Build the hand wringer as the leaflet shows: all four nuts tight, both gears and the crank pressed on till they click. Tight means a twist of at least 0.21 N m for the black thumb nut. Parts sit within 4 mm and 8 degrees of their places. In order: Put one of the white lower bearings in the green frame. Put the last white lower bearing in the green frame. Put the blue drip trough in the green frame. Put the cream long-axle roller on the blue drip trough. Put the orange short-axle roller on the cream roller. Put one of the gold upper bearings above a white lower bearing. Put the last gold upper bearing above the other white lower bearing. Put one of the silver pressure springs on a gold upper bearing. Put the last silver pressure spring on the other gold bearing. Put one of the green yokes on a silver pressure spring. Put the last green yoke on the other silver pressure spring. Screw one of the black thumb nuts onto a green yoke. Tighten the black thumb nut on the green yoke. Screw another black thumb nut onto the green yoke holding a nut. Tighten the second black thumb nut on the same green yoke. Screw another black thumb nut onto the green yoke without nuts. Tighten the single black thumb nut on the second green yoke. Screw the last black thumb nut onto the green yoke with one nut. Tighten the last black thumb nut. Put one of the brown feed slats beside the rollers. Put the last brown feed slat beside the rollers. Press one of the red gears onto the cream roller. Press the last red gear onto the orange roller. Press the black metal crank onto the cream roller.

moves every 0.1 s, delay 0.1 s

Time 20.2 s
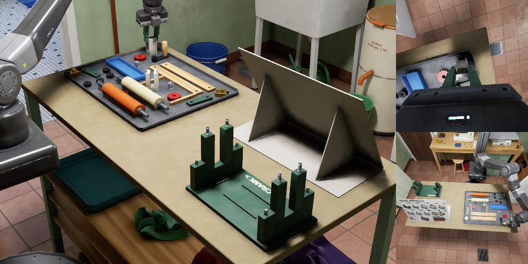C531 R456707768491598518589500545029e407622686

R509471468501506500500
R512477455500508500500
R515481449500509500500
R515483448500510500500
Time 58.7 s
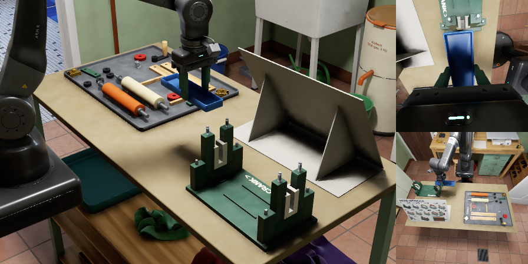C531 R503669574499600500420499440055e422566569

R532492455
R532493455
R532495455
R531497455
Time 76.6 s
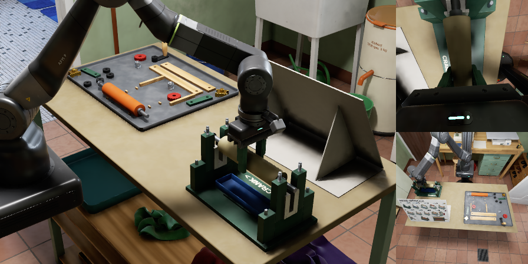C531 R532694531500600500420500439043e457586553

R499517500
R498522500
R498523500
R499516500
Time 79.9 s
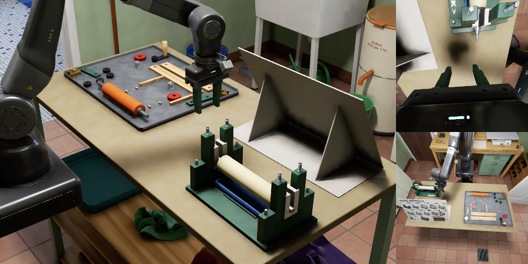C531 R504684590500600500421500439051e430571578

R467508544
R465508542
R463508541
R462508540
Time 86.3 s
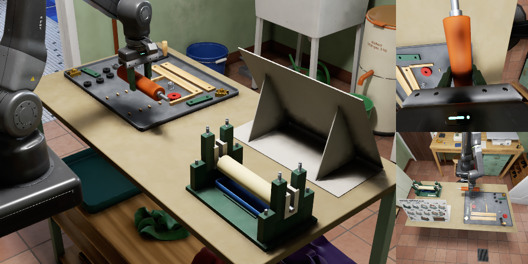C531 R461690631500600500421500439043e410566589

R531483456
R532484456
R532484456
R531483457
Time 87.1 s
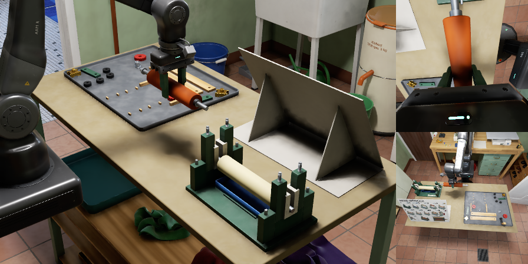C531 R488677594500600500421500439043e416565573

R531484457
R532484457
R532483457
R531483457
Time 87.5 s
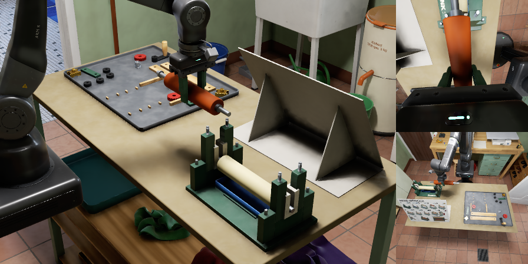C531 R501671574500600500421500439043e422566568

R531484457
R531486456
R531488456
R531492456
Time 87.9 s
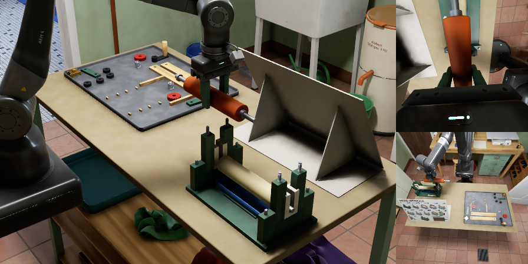C531 R515665555500600500421500439043e432570562

R531497457
R530507459
R526518462
R518532473
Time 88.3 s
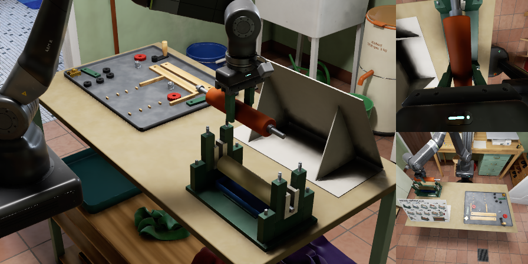C531 R528667536500600500421500439043e445577555

R510542485
R503543495
R499537500
R498525501
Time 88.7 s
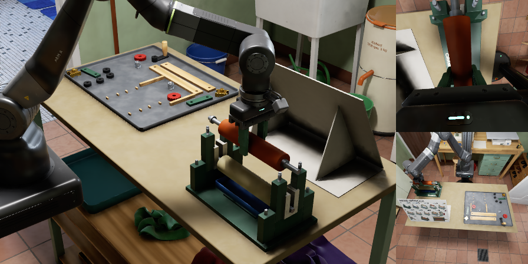C531 R533685530500600500421500439043e454584553

R498514501
R498505501
hold
hold
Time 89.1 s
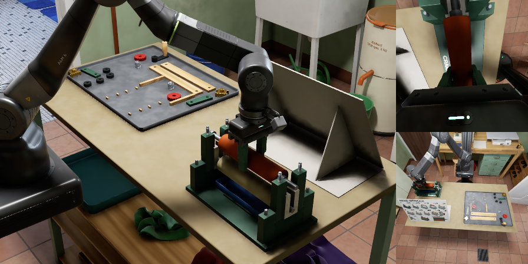C531 R532692530500600500421500439043e456586553

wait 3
R497497501
hold
hold
R499497501
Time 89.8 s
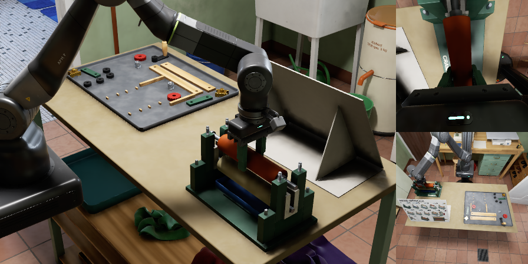C531 R532692531500600500421500439043e455585553

hold
hold
R498497500
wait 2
R498500500
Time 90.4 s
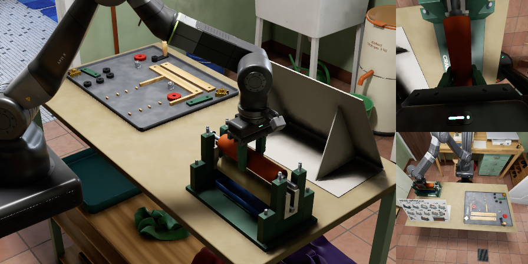C531 R532692531500600500421500439043e455585553

R498503500
R498505500
R499505500
R499504500
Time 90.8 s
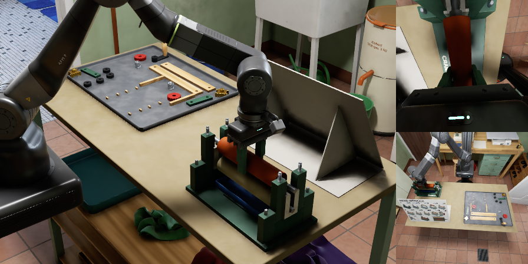C531 R532695531500600500421500439043e457586553

R498502501
R498500501
R499500500500500500500
R499499500
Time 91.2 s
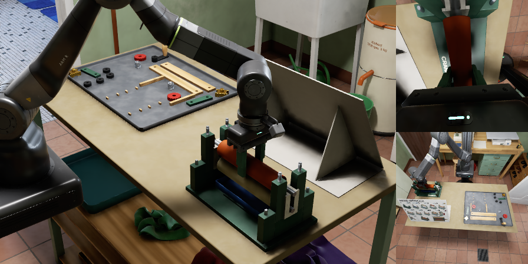C531 R532697531500600500421500439043e457587553

hold
hold
R498499500500500500510
R498499500500500500508
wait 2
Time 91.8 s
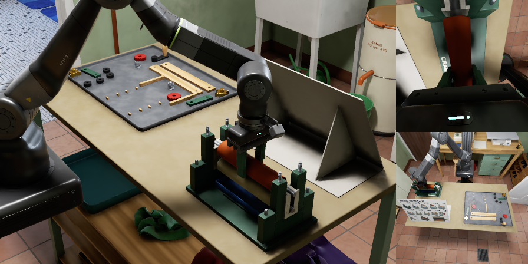C531 R532697531500600500421500439053e457587553

hold
hold
hold
hold
R499484500
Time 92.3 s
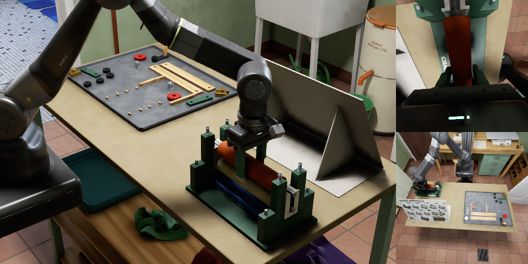C531 R532697531500600500421499439051e458587553

R499467501
R497454503500498499500
R494450507500495500497
R487455519500494500500
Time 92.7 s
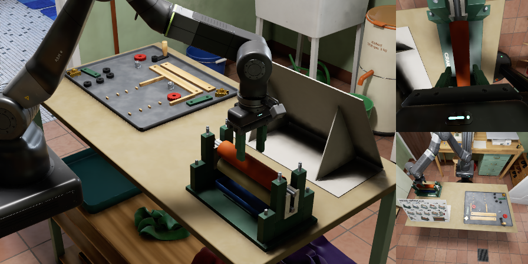C531 R531679532500600500423500436051e450581554

R480466531500494500500
R475480540500494500500
R472493544500493501500
R471503546500493501500
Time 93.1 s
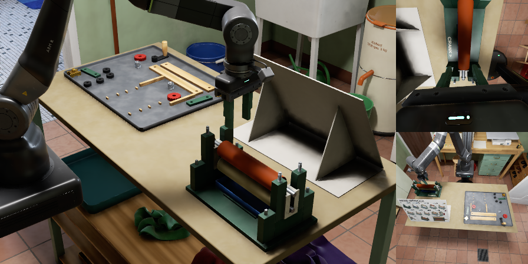C531 R522670548500600499429500429048e438573561

R471509546501494500497
R471512545501494500500
R471513545500494500500
R473514545500494500500
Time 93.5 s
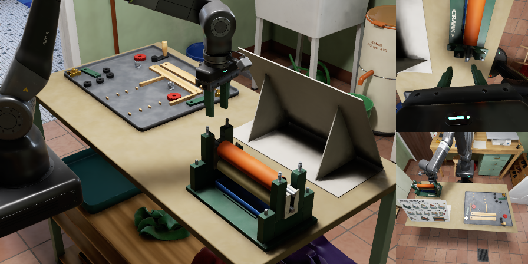C531 R510675568500600499436499423045e430570568

R475514546501494500497
R480514548501493500500
R486514550500493500500
R492515552500494500500
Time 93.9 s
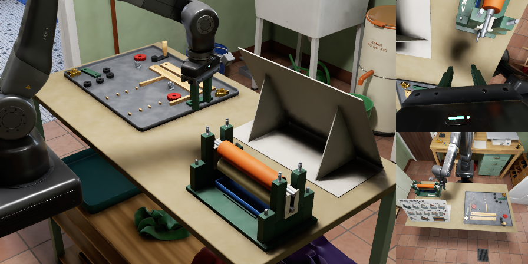C531 R502681590500600499444499417042e428570577

R497515552501494500497
R501513552501493500500
R504513552501493500500
R507513552501494500500
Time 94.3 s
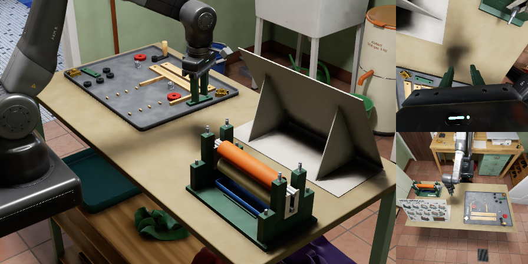C531 R503688613500600499453500412039e432575588

R509513551501494500497
R510512550501494500500
R511512550501494500500
R513512550500494500500
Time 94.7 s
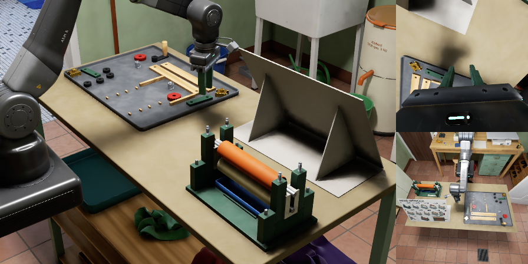C531 R508694635500600500461500408036e439584601

R513512551500493500497
R513513551501493499500
R513513550501494499500
R513514549501494500500
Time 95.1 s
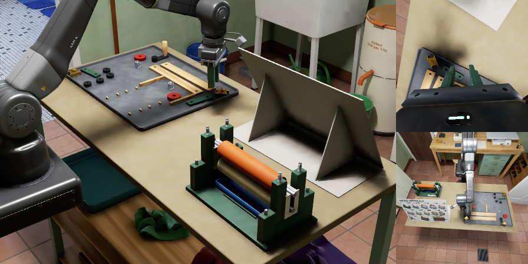C531 R516700660500600499471499404033e445597615

R513515548501494500500
R512516541501494500500
R509516533501495499500
R505514518
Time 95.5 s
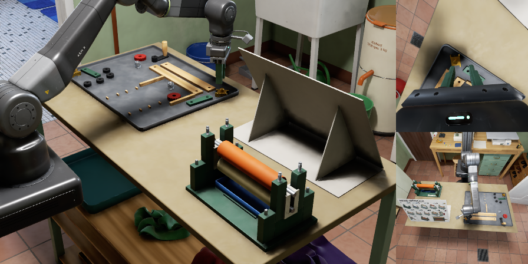C531 R521707676500600500479500402033e450613626

R501511506500499500500
R500505500
hold
R499499499
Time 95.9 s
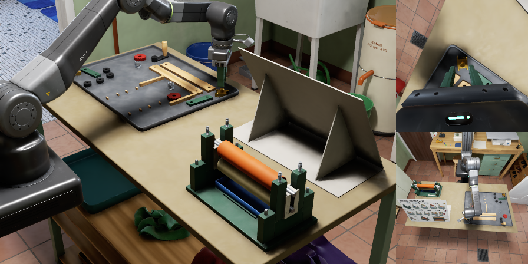C531 R521710678500600500479500402033e451616628

hold
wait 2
R500499498
hold
hold
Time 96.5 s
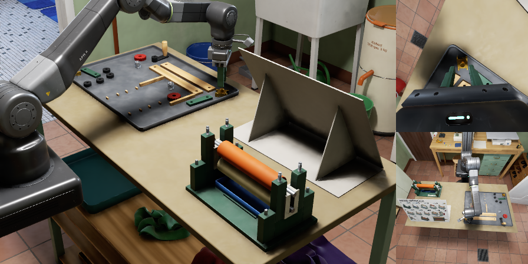C531 R521710677500600500479500402033e451616628

R500499499
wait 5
R499509499
R499518498
R499517498
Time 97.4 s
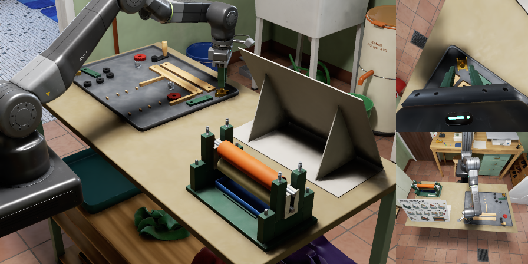C531 R521713677500600500479500402033e452618628

R500509499
hold
hold
R499499499501500500467
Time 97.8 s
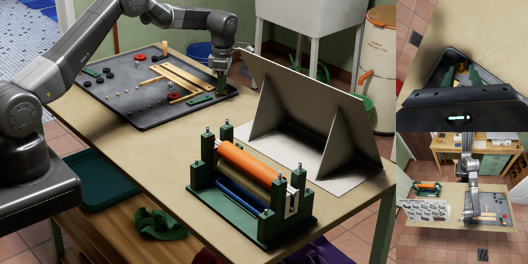C531 R521717677500600500479500402033e452619629

hold
R500499499
hold
hold
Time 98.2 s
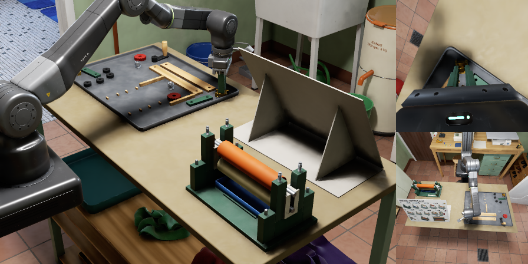C531 R521717677500600500479500402013e452619628

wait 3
R500483499
R500466499500499499500
R499451499500496499500
R499447497500494500500
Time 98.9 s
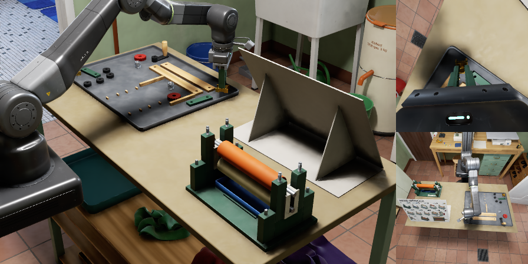C531 R521707677501600500481500402013e450613626

R500446490500494501500
R500449480500494501500
R500456467500493500500
R500465457499493500500
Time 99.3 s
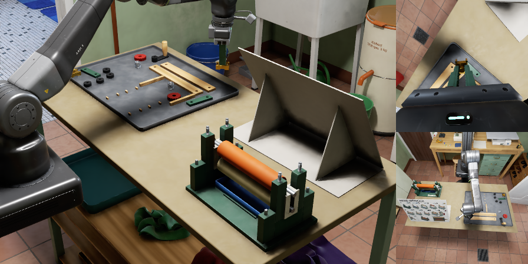C531 R521685671500600501490501400013e446601618

R501473451499494500500
R501479448500494500500
R501484446500493500500
R500488445500493500500
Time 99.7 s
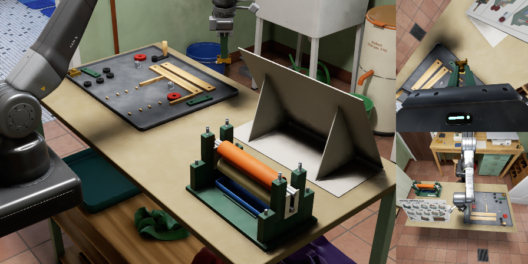C531 R521674650500600501501501400013e443588605

R500491444499493500500
R501492444499493500500
R501493445500494500500
R501493445500494500500
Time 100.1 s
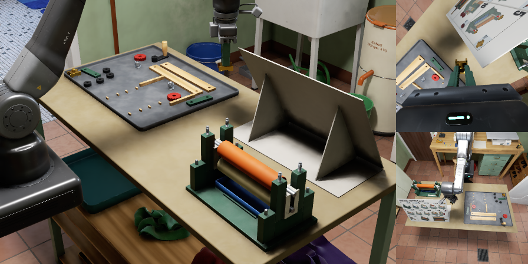C531 R521671626500600500511500401013e440580592

R501493444499493500500
R502494444499493500500
R505494445500494500500
R508493446500494500500
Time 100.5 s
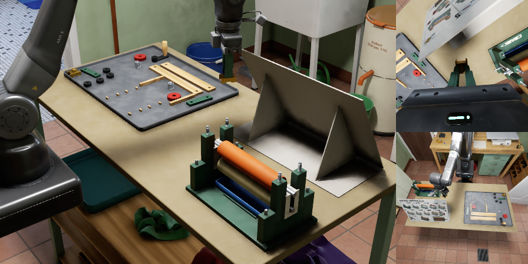C531 R522669601500600500521500402013e438575581

R510494446499493500500
R512494446499493500500
R513493447500494500500
R514493447500494500500
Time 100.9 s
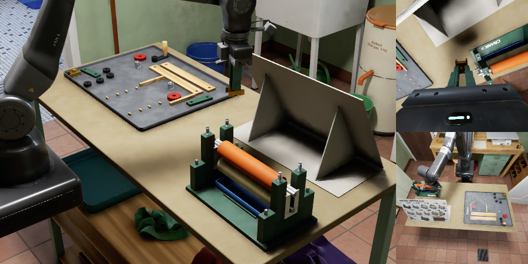C531 R527666578500600500531500405013e440575571

R516493447499493500500
R517494448499493500500
R517494449500494500500
R517494448500494500500
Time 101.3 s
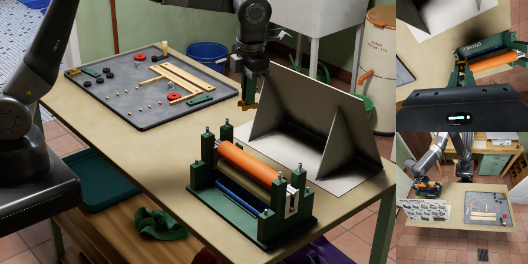C531 R534664554499600500540501409013e447579562

R518495448499493499500
R518496449499493499500
R518498449500493500500
R518501449500494500500
